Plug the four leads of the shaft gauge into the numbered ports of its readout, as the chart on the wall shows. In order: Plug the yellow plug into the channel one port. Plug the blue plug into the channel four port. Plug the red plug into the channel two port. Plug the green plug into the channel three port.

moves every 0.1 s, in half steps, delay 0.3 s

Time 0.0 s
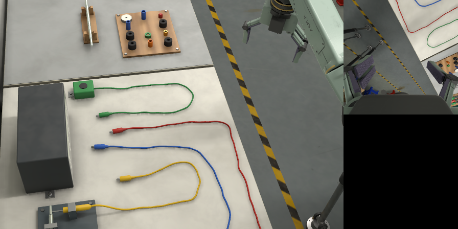C548 R572707492499599512407495536120e608684411

hold
B505499500
B517495500
B533490500
B545486500
B550485500
B545487500
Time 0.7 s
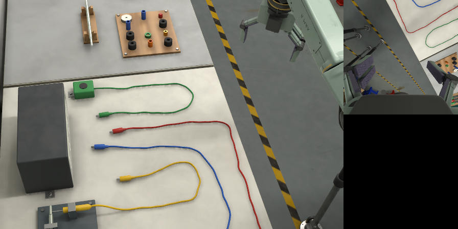C548 R566706493498599512407494536120e602684412

B533491500
B515496500
hold
hold
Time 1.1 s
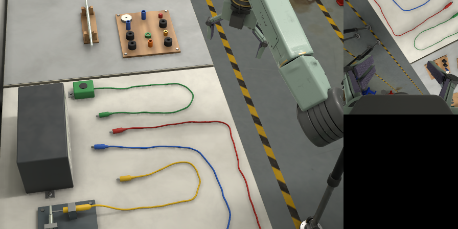C548 R546707496499599512407495536120e583684415

hold
hold
hold
hold
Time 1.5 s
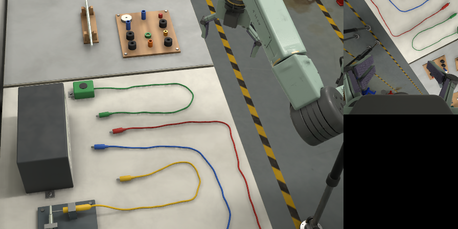C548 R547707496499599512407495536120e583684415

R496504493499504501460
R489510486497508503460
R479518473496514507460
R469526460491520511460
R459536442487530515460
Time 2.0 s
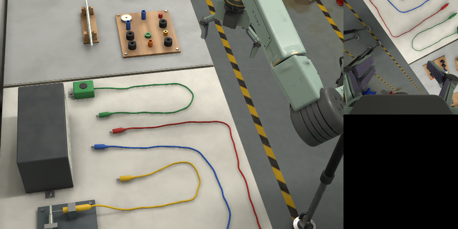C548 R545708495498599511408494539117e583685414

R450544432483536517460e519528470
R445550425481538518460e531518469
R441552420479540518460e529524469
R440552419477542517460e531520472
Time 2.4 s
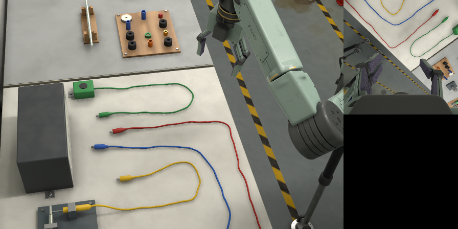C548 R537715484490599505418489556083e583692410

R440552422476542515465e536510476
R440552422474540514500e528516478
R438554426474540514500e517528480
R434558430473540513500e510534482
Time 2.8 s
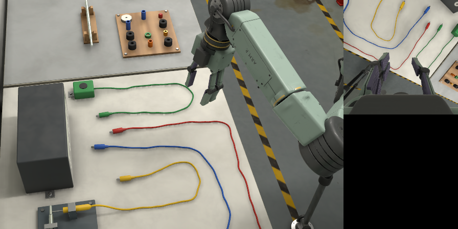C548 R525726468479598494440492579047e590695404

R433562434472538511500
R431564442472536511500
R430566449474532508500
R431566458482524507500
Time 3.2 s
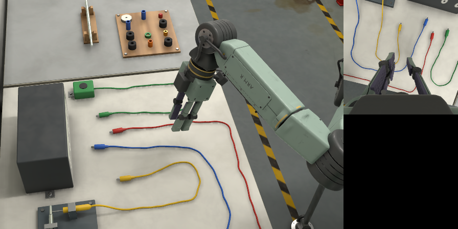C548 R512737454468593484464504593030e592702400

R435560471487514504500
R449548483493506504500
R460536491
R477522497
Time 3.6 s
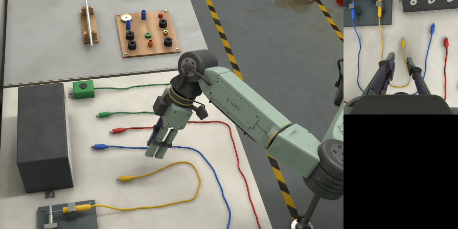C548 R498751445461589478481516597030e590708400

R489510500
hold
hold
R500500500
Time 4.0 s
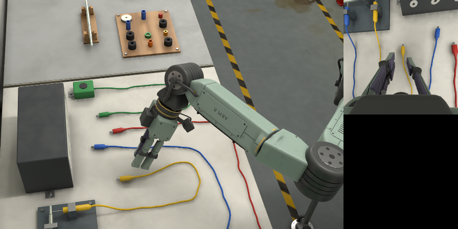C548 R492756444460589477481517597030e587710401

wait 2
R496508499
R487520496
R475538494500502500500
R468550493
R473556493e484534504
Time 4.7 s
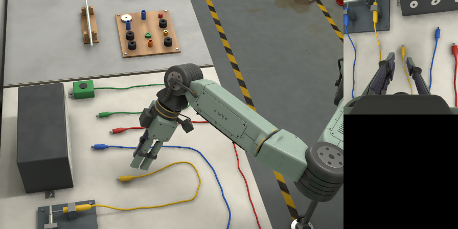C548 R492757443460589477481517597030e586711401

R484552496e490534501
R493534499
R497518500
hold
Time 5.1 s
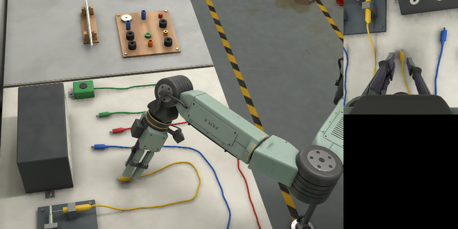C548 R486767442460589477482517597030e583717402

R500502500
hold
R500500500
hold
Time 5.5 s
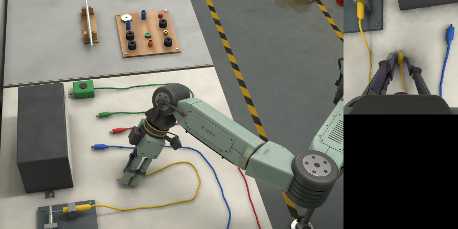C548 R486771442459589477482517597030e583719402

hold
R500502500500500500470
hold
hold
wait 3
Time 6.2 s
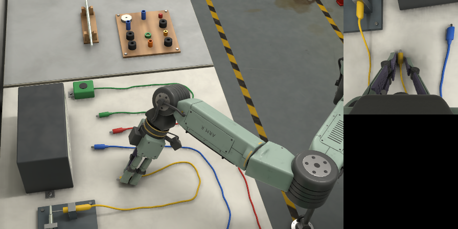C548 R486771442459588477482517597016e583719402

R499494501
R499484501
R489468503
R476458507
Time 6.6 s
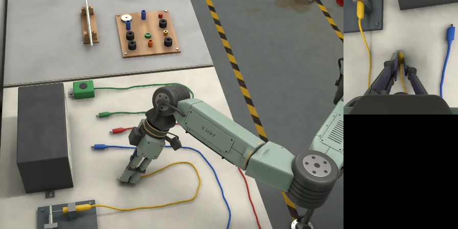C548 R486771442459589477482517597013e583718402

R449462514
R426474519
R415486519
R418492516
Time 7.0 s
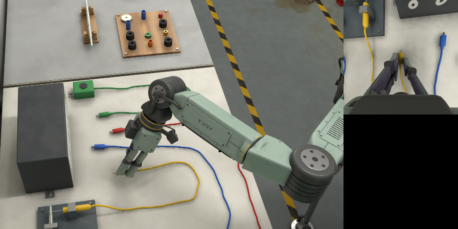C548 R480763443460589477482517597013e579715405

R433494509
R453496501
R472498497
R486500497
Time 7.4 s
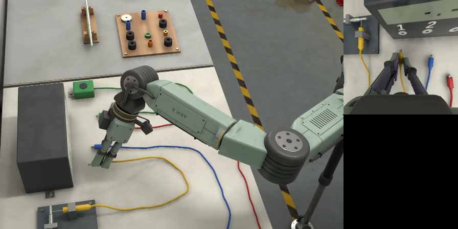C548 R464761447460589477482517597013e567714416

hold
hold
hold
hold
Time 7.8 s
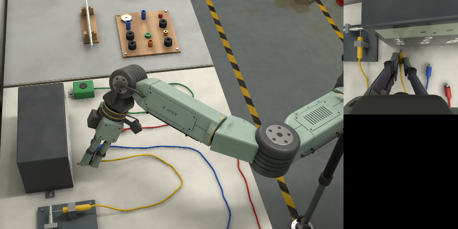C548 R461761446459589477482517597013e565714418

R500500500500502500500
hold
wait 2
R496500499500498500500
R490502499
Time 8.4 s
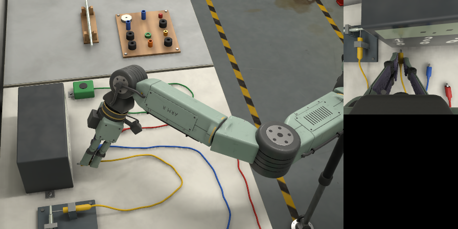C548 R461761446459588478483517597013e565714418

R487502498500498500500
R489500497
R490498499
R490498499
R490500499
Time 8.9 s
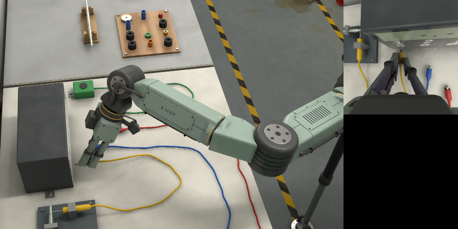C548 R459761446460589477482517597013e564714419

R489500497
R489500497
R489500497
R486502497
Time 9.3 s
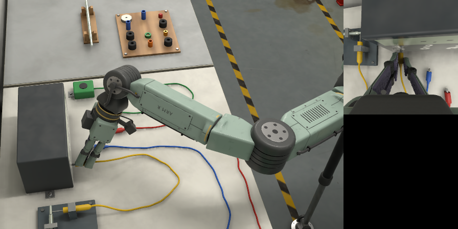C548 R457761446460589477482517597013e562714421

R484502496
R483502497
R482502496
hold
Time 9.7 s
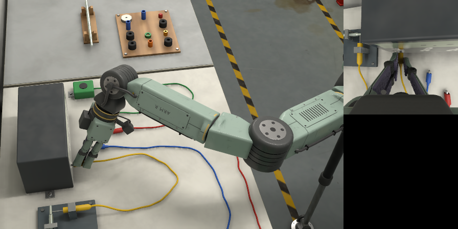C548 R456761446461589477482517597013e561714422

hold
R496502499
R503502500e509506489
Re506508492
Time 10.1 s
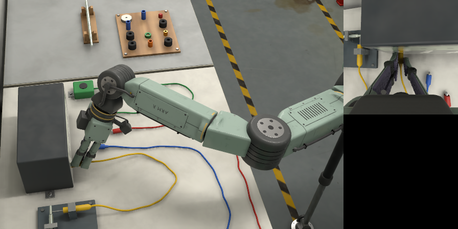C548 R455761445461589477481517597013e561715423

R503500500
hold
hold
R503500500500500500517
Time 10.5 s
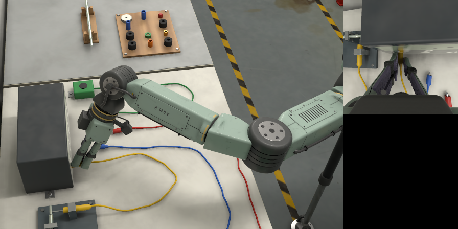C548 R455761445459588477482517597013e562715422

hold
hold
R500500500
hold
hold
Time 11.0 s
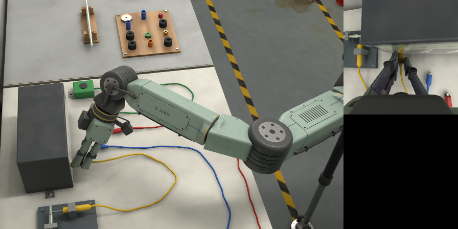C548 R455761445459588477482517597020e562715421

R501496501
R504488501
R514476509
R527464519
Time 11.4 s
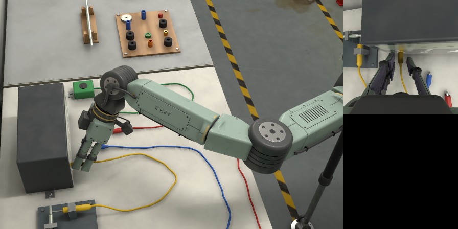C548 R455761445459588477482517597030e562715421

R538464541500504500500
R546478567500510500500
R549498587500512500500
R545514585499512499500
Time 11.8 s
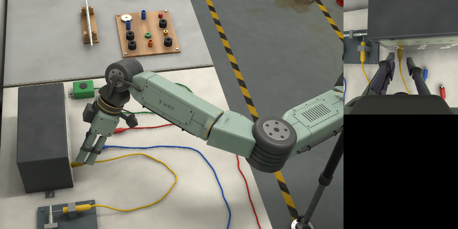C548 R460755449459588477482517597030e564712420

R535528567499510499500
R521538538
R508538517501502499500e497524497
R503524506
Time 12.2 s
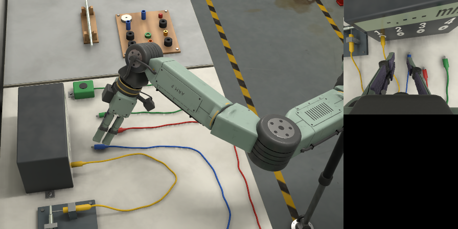C548 R469757466457588480490518598030e564711420

hold
R500502500
hold
hold
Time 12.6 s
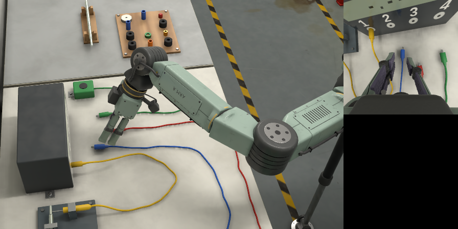C548 R470762468457588481491517598030e564714419

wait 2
R493502499500502500500
R487508498
R483522497500502500500
R483534497500502500500
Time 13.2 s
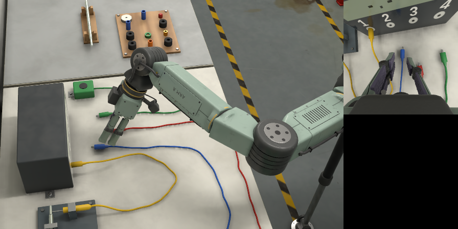C548 R470762468457588481492517598030e564714419

R489538497
R496532499
R500520500
R500510500
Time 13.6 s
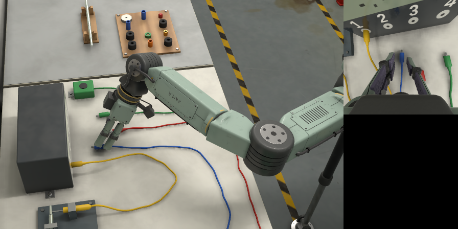C548 R467768467457588482493517598030e562717420

hold
R500502500
hold
hold
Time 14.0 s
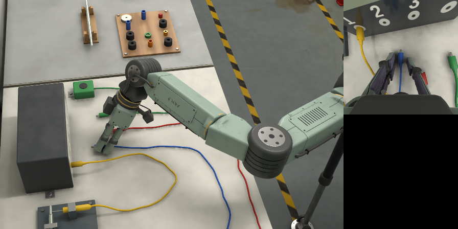C548 R467771467457588482493517598030e562718420

hold
R500502500500500500470
hold
hold
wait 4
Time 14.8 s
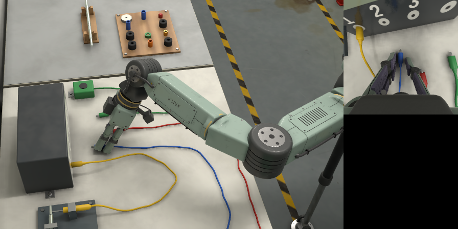C548 R467771467457588482493517598017e562718420

hold
hold
hold
R499492501
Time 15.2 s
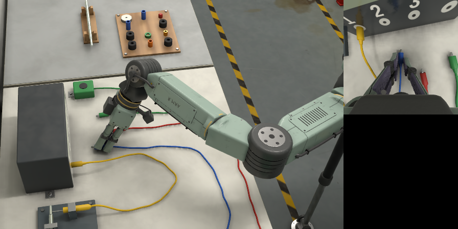C548 R467771467457588482493517598013e562718420

R499482501
R496466513
R488458528500498500500
R474464556500490500500
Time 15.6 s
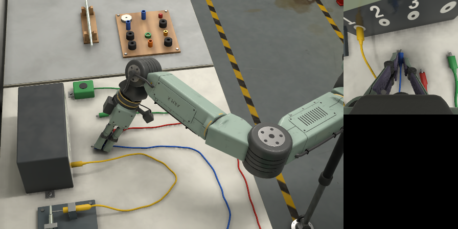C548 R467769468457588482493517598013e562717420

R465478579500482500500
R461488586499482501500e444498592
R461490580499486501500
R464496558500492500500
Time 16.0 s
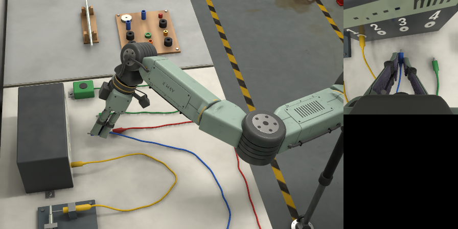C548 R462763478458589479487517598013e556714431

R464496535
R474498514
R486500503
hold
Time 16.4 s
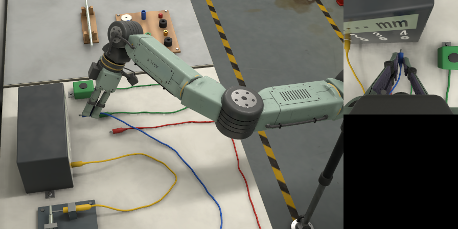C548 R455761490460589476480517596013e548714446

hold
R500500500
hold
hold
R497500500
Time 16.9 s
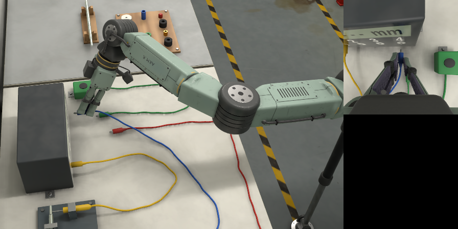C548 R453761491460588476480517597013e547714448

R493500499500498500500
R490500499
R487500498499498501500
R487500498
R489500497
R490498499
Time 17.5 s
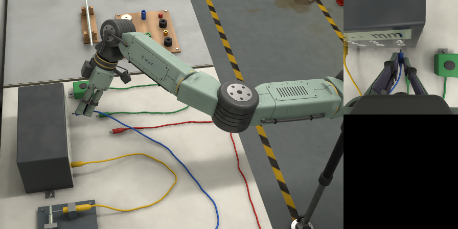C548 R451761490460588476479517596013e547714450

R490498499
R490500499
R489500497
R487500498
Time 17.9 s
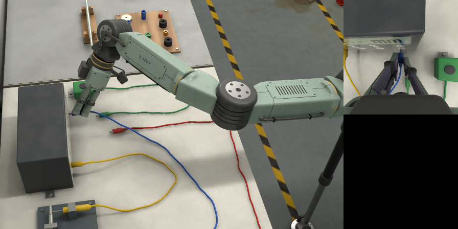C548 R449761490460588475479517596013e546714451

R486500497
R486500497
R483500497
R483500497
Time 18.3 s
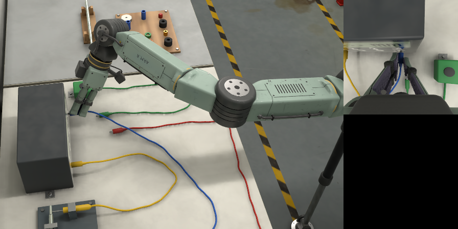C548 R448761490461589475479518596013e545714453

hold
hold
R497500497
R501500499
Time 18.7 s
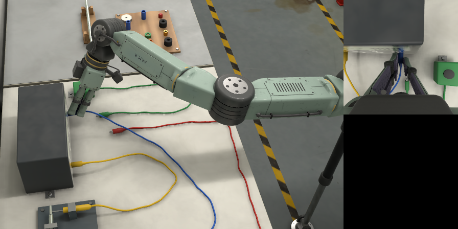C548 R446761490461589475479518596012e545714455

R503500500
hold
hold
R501500499501500499517
hold
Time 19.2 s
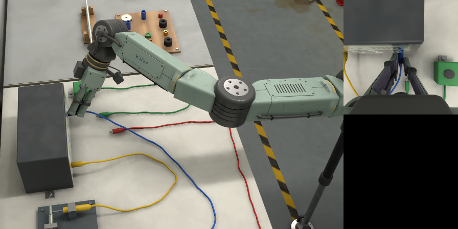C548 R447761490459588475479517596012e545714453

hold
hold
hold
hold
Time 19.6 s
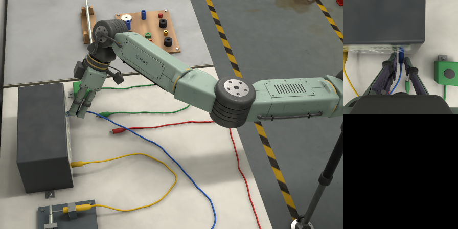C548 R447761490460588476479517596026e545714453

R501498501
R504494501
R507486501
R517474497
R530466493500498500500
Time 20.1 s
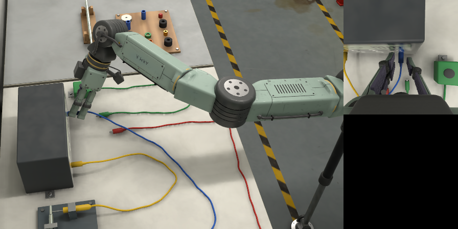C548 R447761490460588476479517596030e546714453

R550470482500494500500
R564482471500490500500
R568494461501490499500
R564502462500492497500
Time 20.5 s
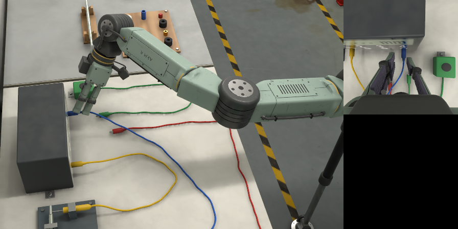C548 R453755488460588475478517596030e548710447

R551508469500494497500e524502454
R534508480e514506472
R518510487e507506484
Re503508492
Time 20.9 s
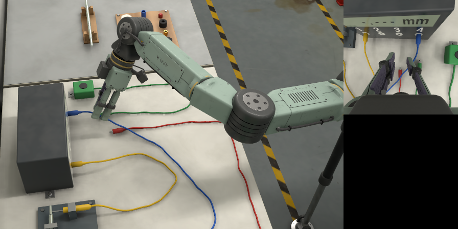C548 R466755481461588473472517595030e554709435

R501504499
hold
hold
R500500500
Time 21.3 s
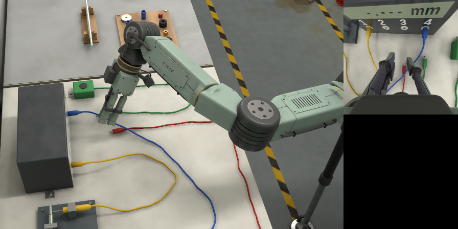C548 R468756479462589473472517595030e555710432

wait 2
R500510500
R500520500
R500536500
R500546500500502500500
R500552500
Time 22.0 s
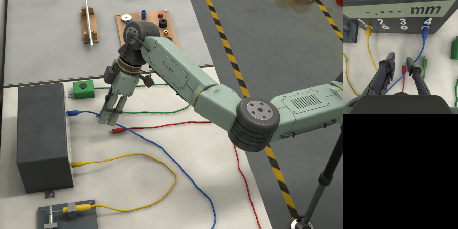C548 R468757479462589473472517595030e555711432

R503550503
R517532509
R535514516
R545504517
